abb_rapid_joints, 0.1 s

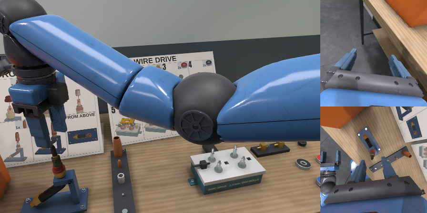R joints -34 64 51 0 -113 168, 620 154 213, 3 3 -100, 73 -69 0, 46. L joints 10 -26 121 -33 -48 -139, 411 368 -19, 63 53 -57, 64 -77 0, 94. Torso joints 618. Base. Camera 177 168 479, 74 -48 -47, -54 -84 -1
T_ROB_R: MoveAbsJ [-34.3,64.0,50.8,0.4,-112.7,167.7], vmax, fine, tool0;
T_ROB_R: g_MoveTo 45.9;
T_ROB_L: MoveAbsJ [10.3,-26.1,120.8,-32.8,-48.3,-138.9], vmax, fine, tool0;
T_ROB_L: g_MoveTo 94.0;
Set_torso [618.1];
Set_base [0.0,0.0,0.0];

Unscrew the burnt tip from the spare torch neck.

T_ROB_R: MoveAbsJ [-35.0,65.6,43.0,-0.2,-108.7,167.7], vmax, fine, tool0;
T_ROB_L: MoveAbsJ [10.4,-26.1,120.9,-32.7,-48.3,-138.9], vmax, fine, tool0;
Set_base [0.1,-0.2,0.0];
